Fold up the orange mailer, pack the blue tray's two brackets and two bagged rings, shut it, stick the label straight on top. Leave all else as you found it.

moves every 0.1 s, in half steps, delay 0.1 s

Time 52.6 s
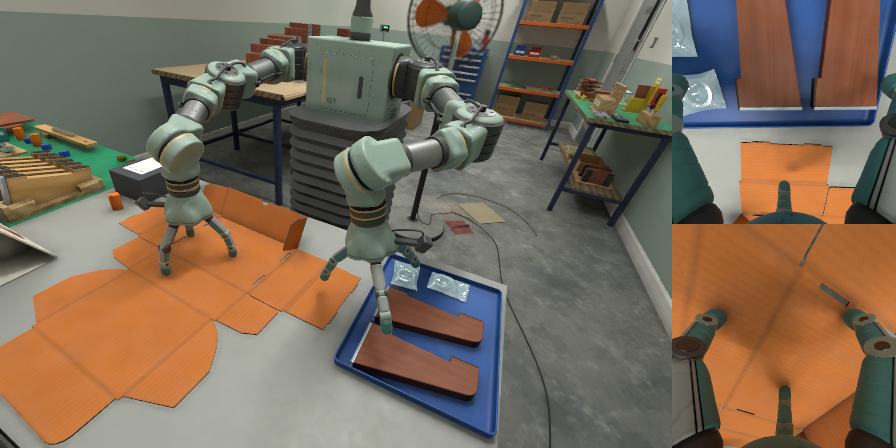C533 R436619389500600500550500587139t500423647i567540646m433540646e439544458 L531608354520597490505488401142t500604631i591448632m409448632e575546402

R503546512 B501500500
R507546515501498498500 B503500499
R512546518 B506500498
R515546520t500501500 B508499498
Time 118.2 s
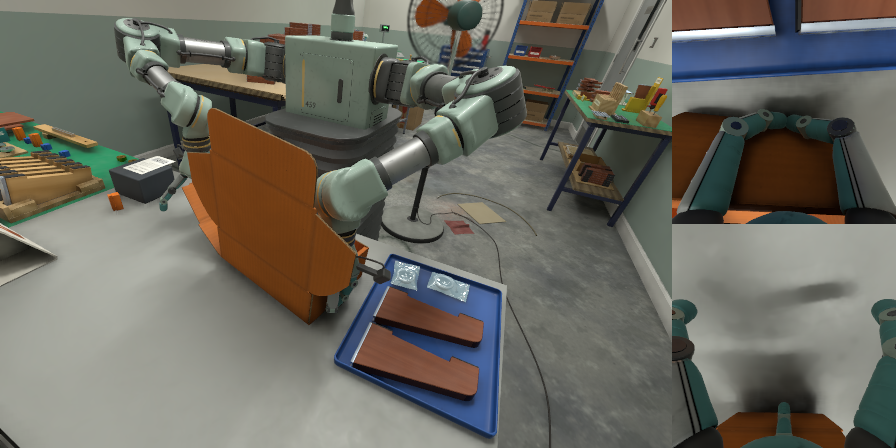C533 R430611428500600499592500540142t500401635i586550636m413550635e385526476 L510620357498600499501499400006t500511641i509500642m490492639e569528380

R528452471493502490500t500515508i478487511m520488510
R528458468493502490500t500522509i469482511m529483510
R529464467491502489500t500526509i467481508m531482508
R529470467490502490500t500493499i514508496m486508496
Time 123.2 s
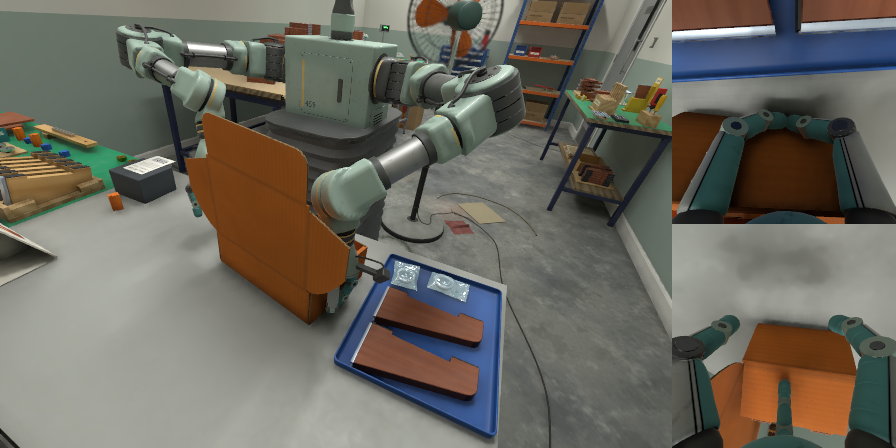C533 R451597404519593467591496541111t500437647i554532647m444533645e389529469 L510620357499600499502499400006t500511641i509500641m490492639e568527380

R516506484494500498500i497498499m504497501 L505532506
R515506486496498499500t500506500i494496500m512493502e507506490
R512506487496498499500t500516500i482489500m524486500e506506492
R511508488497500498500t500519500i478487499m527484499e505508493
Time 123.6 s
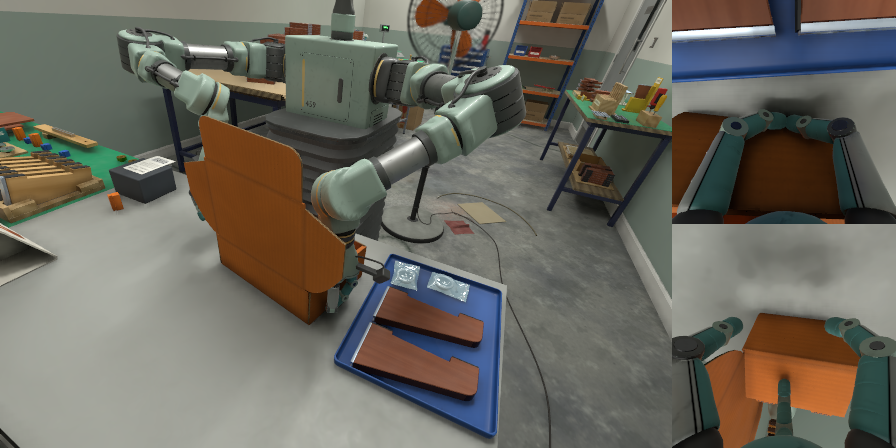C533 R454598402521591464591496542100t500443646i549529647m448530646e389531468 L510620357499600499501499400006t500511641i509500641m490492639e568527380

R511508488497500498500t500524496i471483493m532481493e505508493
R511510488496500499500t500520495i477487492m523487493
R512508487t500488501i516509502m480512503
R514508488496500499500t500491503i514508505m478513507
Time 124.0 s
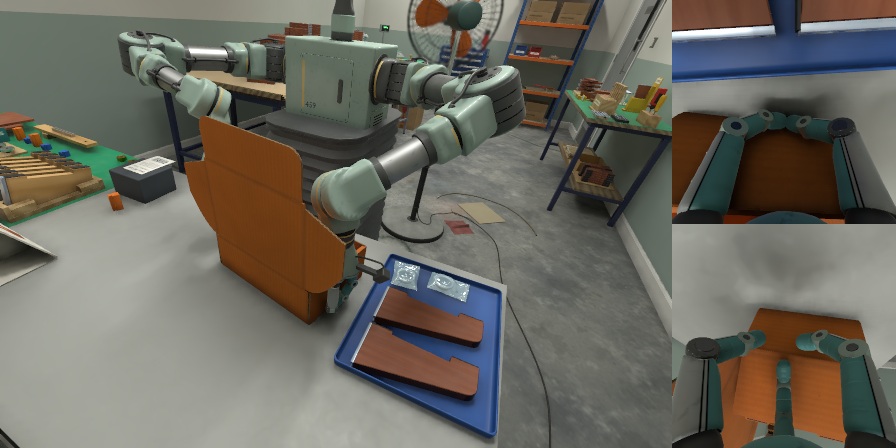C533 R455599400522589461590496543033t500470643i519511641m482510640e390532467 L510620357499600499501499400006t500511641i509500641m490492639e568528380

R514508488t500485503i519511504m468519505
R518512486497498500500t500499501i504502501m472516505
R521516481498500503500t500498500i504502500m467519504
R524518480501500506500t500502500i499499500m478514501
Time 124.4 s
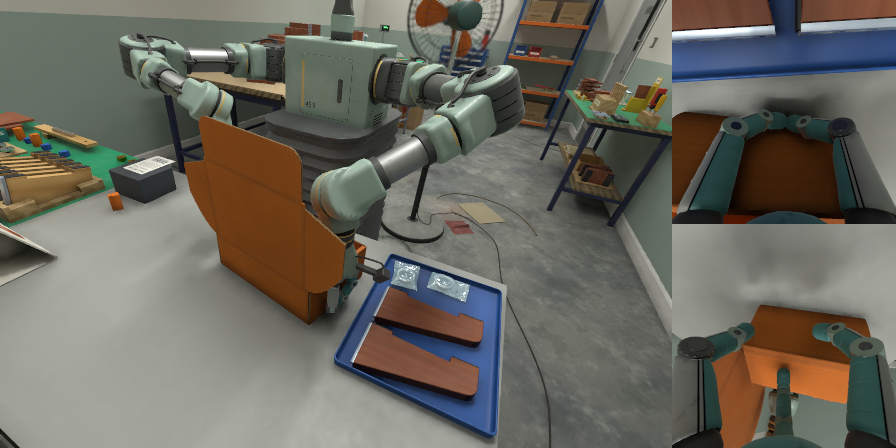C533 R457600398523588459590496543076t500455647i539522647m458523647e391534466 L510620357499600498502498400006t500511641i509500641m490492639e568528380

R524518480505502511500m491507500
R522520484507504517500t500504500i496498500m495504499
R519526487513506524500m507496500
R516528492516508529500t500505500i496498500m509495500
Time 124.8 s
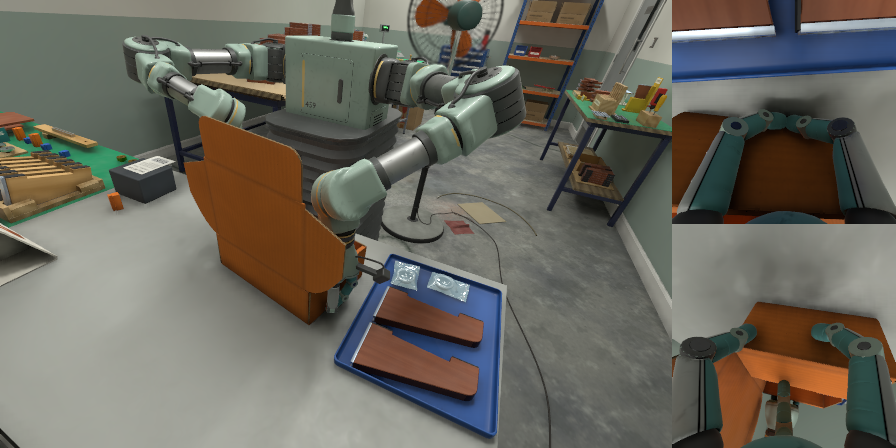C533 R461604395516591461591502542085t500457647i537521647m442533647e396534460 L510620357499600499501499400006t500511641i509500641m490492639e568528380

R511528495518508530500m510494500
R507524497516508529500t500505500i495497500m510494500
R506522499514508525500t500506498i493496498m506496500
R504522501513508524500i492496498m505496501
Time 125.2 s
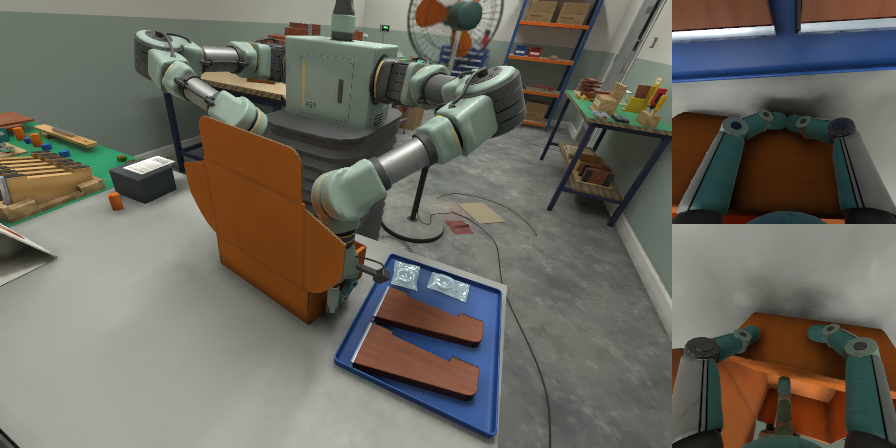C533 R462608394498595470592514538073t500461647i534518647m452528646e407530451 L510620357499600499501499400006t500511641i509500641m490492639e568527380

R504522501510506520500t500508498i491496498m506496500
R503520500509504519500m506497500
R503518500508504516500m506497500
R502518501507504515500t500506500i494499499m506497500
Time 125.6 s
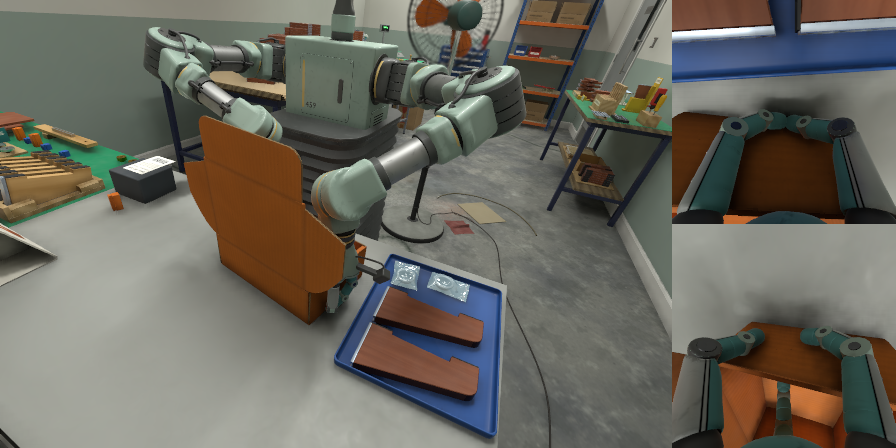C533 R462612395486596476591523535059t500467645i527513645m456525646e415528446 L510620357499600499501499400006t500511641i509500641m490492639e568528380

R502516501505504511500t500507499i493498499m507497500
R502516501501502508500t500508499i492498499m508496500
R502514501501500506500t500509498i491497498m509496499
R502512501501500506500t500509498i490497498m509495499
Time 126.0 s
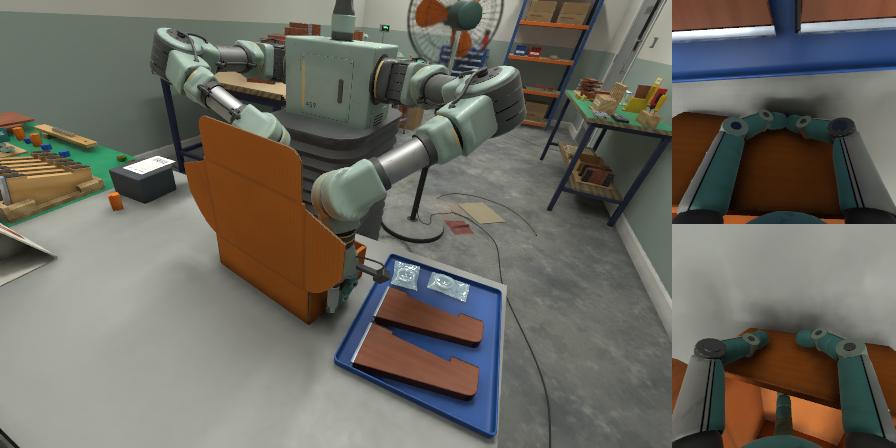C533 R461614395478595478590528534048t500473645i522511644m463521646e420528443 L510620357499600499501499400006t500511641i509500641m490492639e568528380

R500510500t500510497i489496497m509495498
R500508500500500503500t500511497i489496497m509495498
R500506500499500502500t500511497i489496496m510495498
R502504501t500510497i489497496m511495497
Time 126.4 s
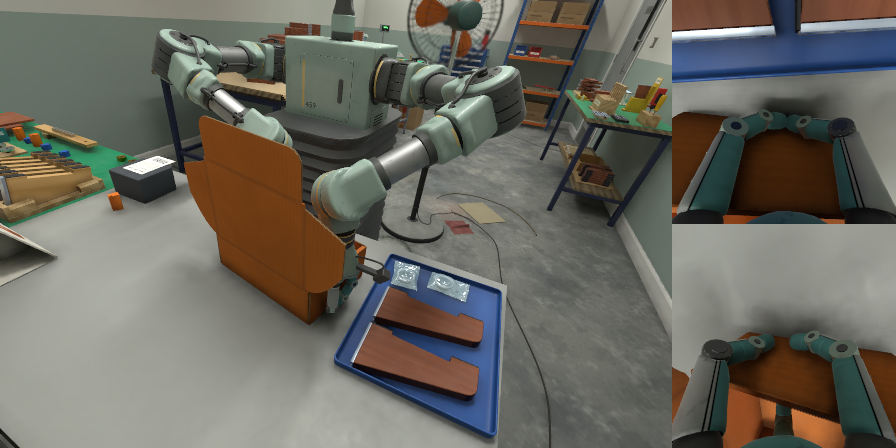C533 R460616396476595479589530533032t500480644i515506643m469517645e422529442 L510620357499600499501499400006t500511641i509500641m490492639e568528380

R502502501497498500500t500510497i489496496m511494497
R502502501497498500500t500510497i488496496m512493496
R502504501t500511496m514492495
R502504501497498500500t500512495i488497495m517491494
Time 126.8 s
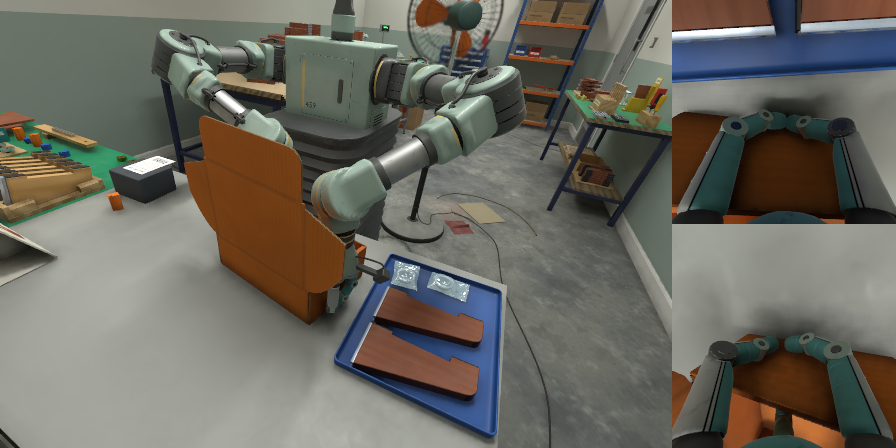C533 R460616396475594477589532533024t500485644i511503642m470516645e422529442 L510620357499600499501499400006t500511641i509500641m490492639e568527380

R502504501497498500500t500513495i487497495m519490494
R502504501496498499500t500513494i487498494m521489492
R503504500496498499500t500514494i484495491
Rt500514493i484494490m521489492
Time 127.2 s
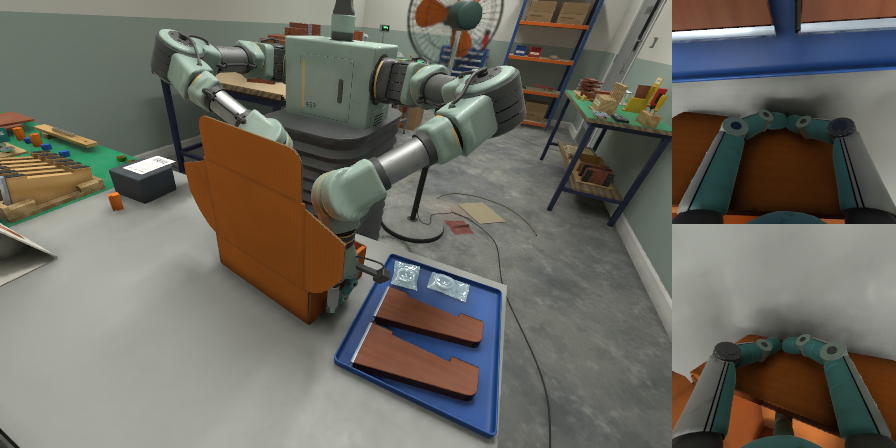C533 R460616397475593475589533532020t500487644i508501642m471516644e421529442 L510620357499600499501499400006t500511641i509500641m490492639e568528380

R504504498497498500500t500514492i484495489m522488491
R506504499498498499500t500514492i484495490m523487491
R504502501497496498500t500515491i483495489m524487490
R504502501496496495500t500516491i483495488m525486489
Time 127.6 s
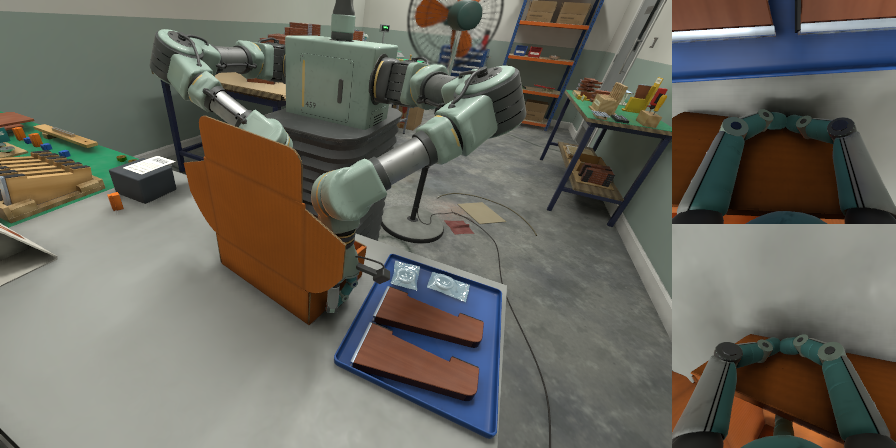C533 R460616397475593472589534532018t500488644i507499641m472516644e421529443 L510620357499600499501499400006t500511641i509500641m490492639e568528380

R503502500493494493500t500518490i481494487m527485488
R503500500489492487500t500518489i480493486m527485487e472508515
R503500500488490486500
R503498500486490485500t500518489i480492485m523488487
